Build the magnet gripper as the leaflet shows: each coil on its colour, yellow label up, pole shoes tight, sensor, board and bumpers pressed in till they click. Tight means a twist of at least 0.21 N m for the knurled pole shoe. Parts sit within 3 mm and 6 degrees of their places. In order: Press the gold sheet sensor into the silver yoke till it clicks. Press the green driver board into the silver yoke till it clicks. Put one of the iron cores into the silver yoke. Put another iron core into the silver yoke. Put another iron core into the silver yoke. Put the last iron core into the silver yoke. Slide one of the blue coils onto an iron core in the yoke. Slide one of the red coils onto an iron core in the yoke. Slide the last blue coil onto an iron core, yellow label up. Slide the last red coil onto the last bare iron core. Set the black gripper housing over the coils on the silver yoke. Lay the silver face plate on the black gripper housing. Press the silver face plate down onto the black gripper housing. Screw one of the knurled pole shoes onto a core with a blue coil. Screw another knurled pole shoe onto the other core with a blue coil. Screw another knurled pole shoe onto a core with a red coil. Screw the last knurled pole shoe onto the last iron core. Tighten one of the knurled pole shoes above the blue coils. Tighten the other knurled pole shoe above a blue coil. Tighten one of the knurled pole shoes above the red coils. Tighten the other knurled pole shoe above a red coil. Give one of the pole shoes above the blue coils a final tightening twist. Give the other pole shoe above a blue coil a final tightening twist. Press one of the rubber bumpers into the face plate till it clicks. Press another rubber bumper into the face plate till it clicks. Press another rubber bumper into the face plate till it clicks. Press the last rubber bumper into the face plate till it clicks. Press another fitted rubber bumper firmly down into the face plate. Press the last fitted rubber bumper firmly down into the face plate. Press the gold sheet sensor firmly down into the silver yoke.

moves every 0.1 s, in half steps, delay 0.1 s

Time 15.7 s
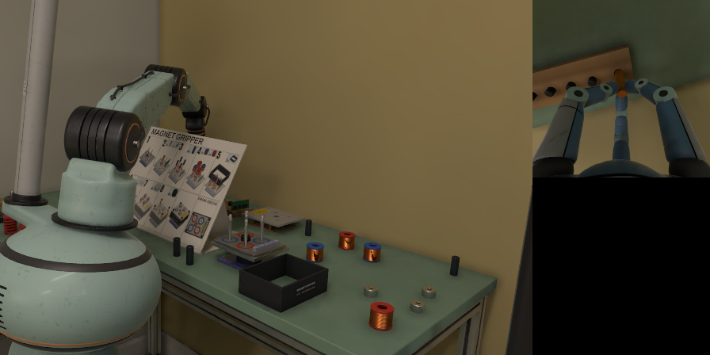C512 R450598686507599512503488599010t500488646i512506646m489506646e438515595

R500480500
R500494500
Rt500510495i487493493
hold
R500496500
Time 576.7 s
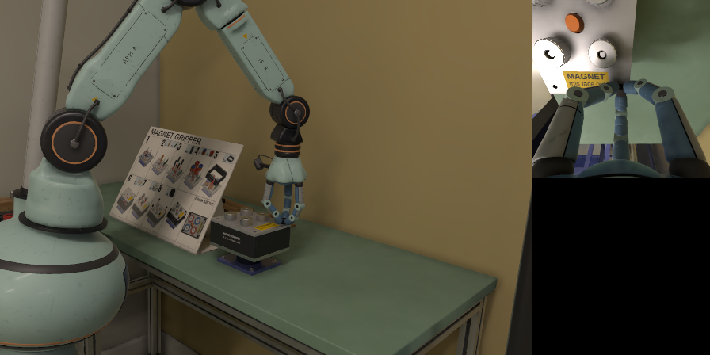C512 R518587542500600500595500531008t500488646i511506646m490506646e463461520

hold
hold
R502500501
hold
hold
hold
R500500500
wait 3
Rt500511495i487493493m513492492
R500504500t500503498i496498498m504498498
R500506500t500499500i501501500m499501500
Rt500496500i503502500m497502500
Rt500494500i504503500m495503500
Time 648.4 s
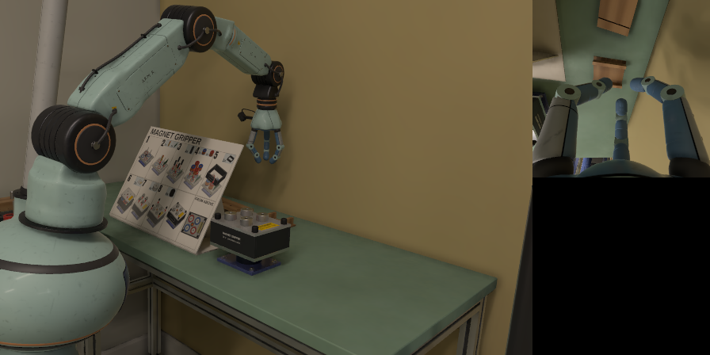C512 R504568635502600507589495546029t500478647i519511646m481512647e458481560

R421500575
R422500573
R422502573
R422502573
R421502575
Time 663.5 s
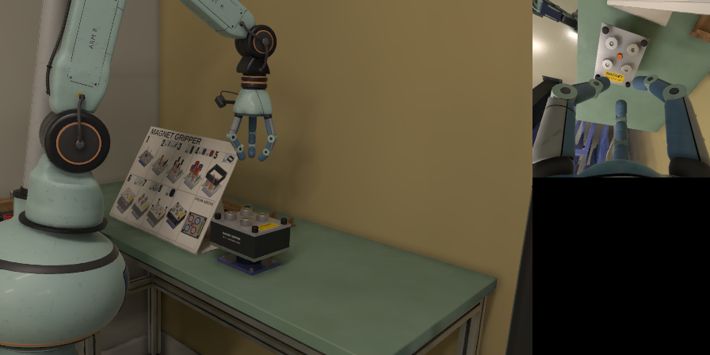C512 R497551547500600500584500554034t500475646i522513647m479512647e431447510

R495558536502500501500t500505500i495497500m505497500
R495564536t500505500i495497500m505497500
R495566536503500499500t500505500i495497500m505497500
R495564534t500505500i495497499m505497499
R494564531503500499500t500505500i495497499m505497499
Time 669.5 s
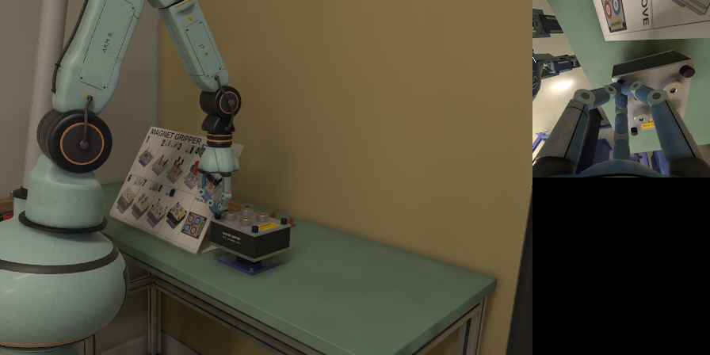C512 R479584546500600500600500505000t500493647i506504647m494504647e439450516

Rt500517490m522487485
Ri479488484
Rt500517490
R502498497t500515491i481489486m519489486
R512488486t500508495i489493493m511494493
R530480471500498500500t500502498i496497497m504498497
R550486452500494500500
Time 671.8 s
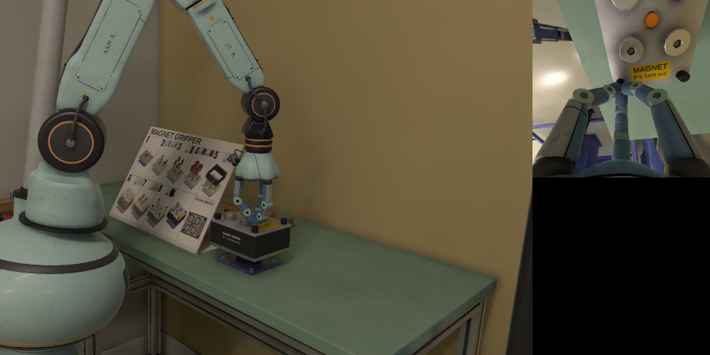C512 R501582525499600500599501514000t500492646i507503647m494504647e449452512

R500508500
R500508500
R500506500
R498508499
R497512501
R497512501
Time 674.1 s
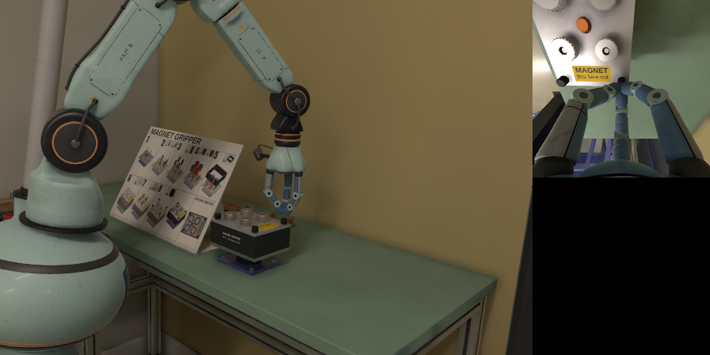C512 R518581542500600499595501530000t500492646i507503647m494504647e459459519

hold
R501502498
R501504498
R501506498499500497500
R501508498
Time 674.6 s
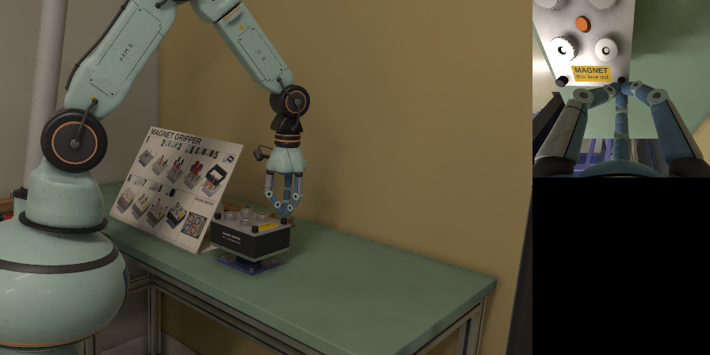C512 R518581541500600500595500530000t500492646i507503647m494504647e459459519

R500508500500500500500
R500506500
R500506500
R500508500
R500508500
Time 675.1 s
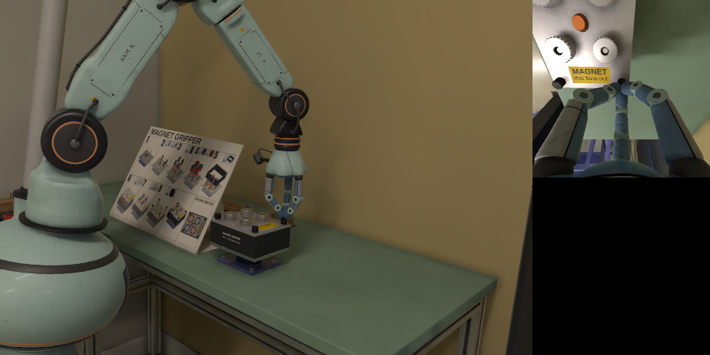C512 R518584541501600499595500530000t500492646i507503647m494504647e460459520

R500506500
R500508500
R498512499
R498512499i496498498
R500500500
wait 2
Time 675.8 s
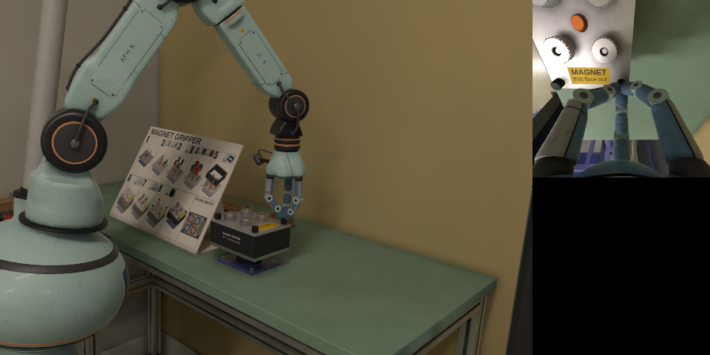C512 R518584541501600500595499530000t500492646i507503646m494504647e460459520

hold
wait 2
R498492499
R493484501502500501500
R469480506
R443484511
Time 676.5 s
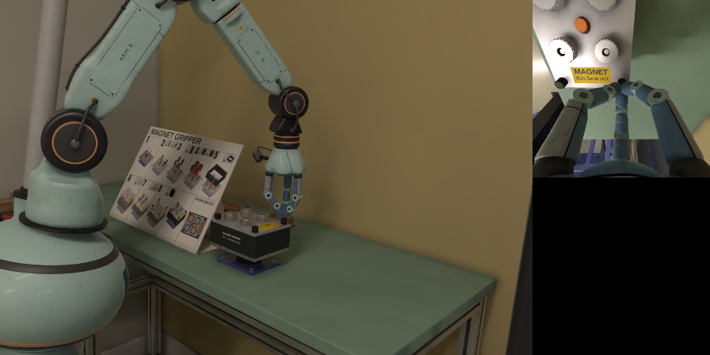C512 R515581542500600500595500530000t500492646i507503646m494504647e457458519

R424490517
R421498517
R432506514
R447512512
R471508507
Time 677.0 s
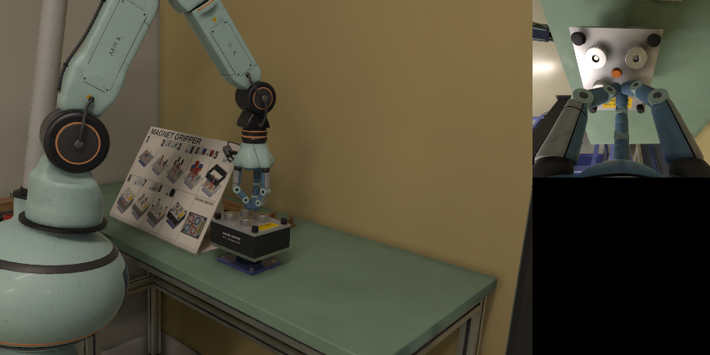C512 R497581546501600500595499530000t500492646i507503646m494504647e447452518

R490504501
hold
hold
hold
R502504501499498502500t500505499
R502506504
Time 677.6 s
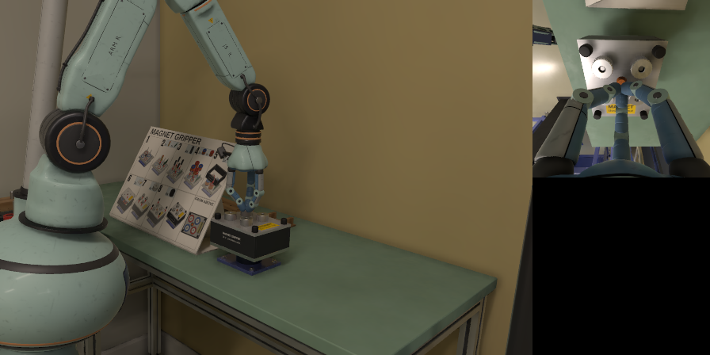C512 R496582546500600500595500531000t500492646i507503646m494504647e447453518

R501508503t500505498
R500508500
R500508500
R502508501t500504498
R500508500
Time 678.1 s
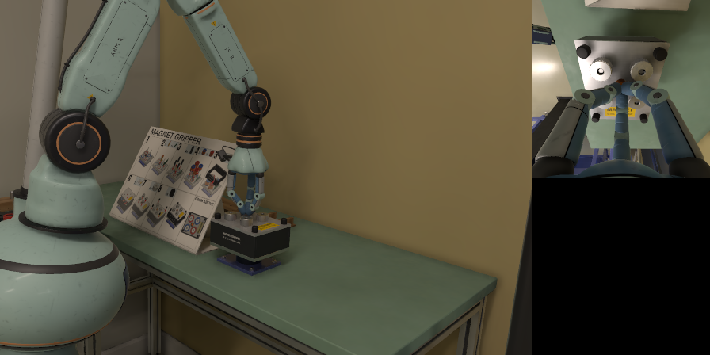C512 R496584546500600500595501531000t500493647i507504647m494505647e449453519

R500508500
R500508500
R500508500
R500510500
R500512500t500504498m504498498
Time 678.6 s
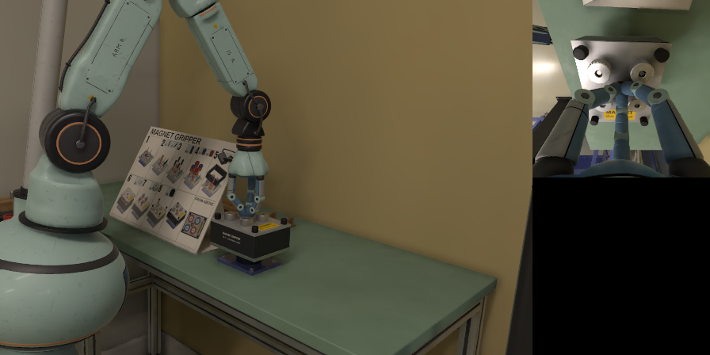C512 R496585546500600500595500531000t500493647i508503647m495504647e450454520

R500500500t500506497i492496496m507496497
Rt500507497i491496496m507496497
Rt500507496i490495495m508495495
Rt500508496i489494494m510494494
Rt500509495i488494493m511493493
Rt500510495i487493493m512492493
R499500502t500507497i491495496m508495496
R497490501m508494496
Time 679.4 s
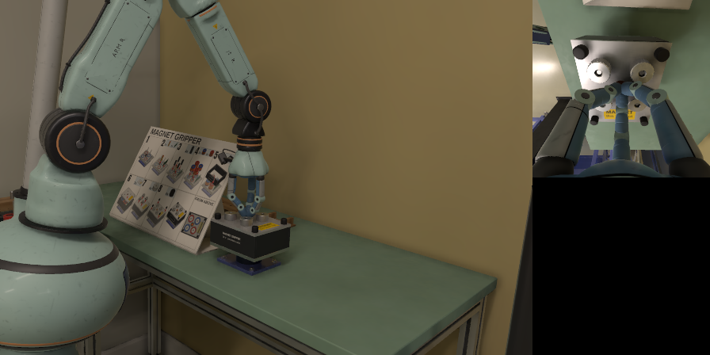C512 R496585546500600500595500531000t500493647i507503647m495504647e450454520

R498478499502500501500i490495495m509494495
R500464500t500509496i489494494m510493494
R500456500t500510495i488494493m511493493
R500470500i487493492m512492492
R500490500t500511494i486493491m513491491
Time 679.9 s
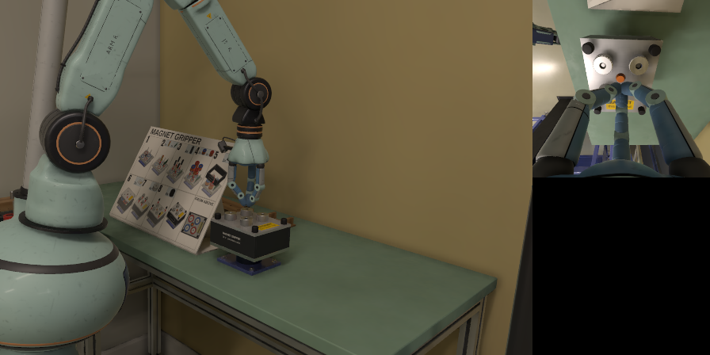C512 R496577546500600501595500531000t500493647i506503647m495504647e444451517

Rt500512493i485492490m514491490
Rt500507496i492496495m508495495
R500496500t500504498i495498497m505497497
R501468498t500498499i500501498m500500498
R504434498t500487500i509506500m489505500
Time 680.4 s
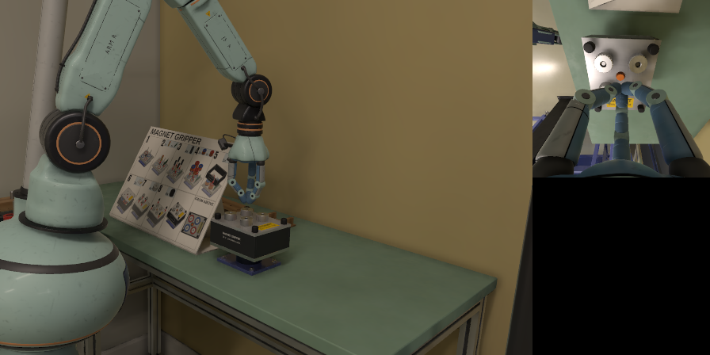C512 R496574546499600500595501531000t500493647i507504647m494504647e442450516

R504416498498500499500t500483499i516510500m482510500
R504414498t500481500i516510500m482510500
R505416498m488507500
R506422497t500495500m495503500
R504450498i502501500
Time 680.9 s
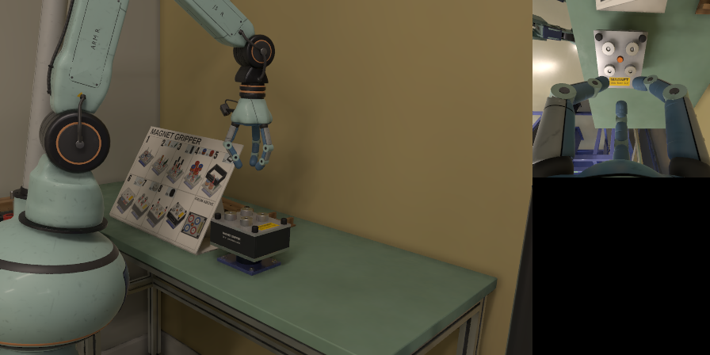C512 R497551545500600500595500531039t500472647i523514646m476514647e431446509

R500482500
R502498501
hold
hold
hold
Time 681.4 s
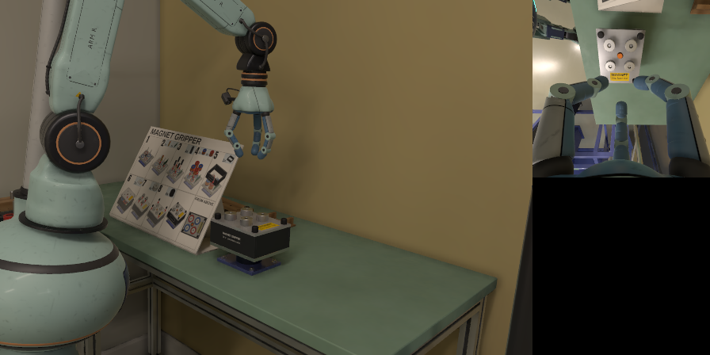C512 R498549545500600500595500531040t500472646i524514646m476514647e430446509

hold
hold
hold
hold
hold
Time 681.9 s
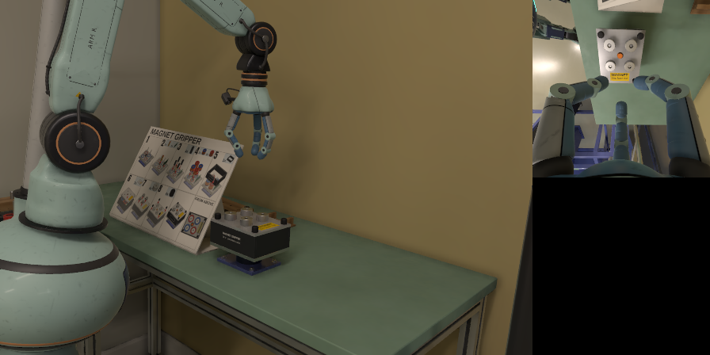C512 R498549545500600500595500531040t500472646i524514646m476514647e430446509

hold
hold
hold
hold
hold
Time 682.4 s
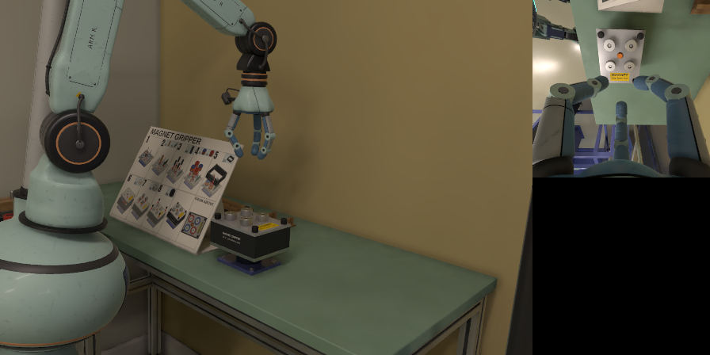C512 R498549545500600500595500531040t500472646i524514646m476514647e430446509

done
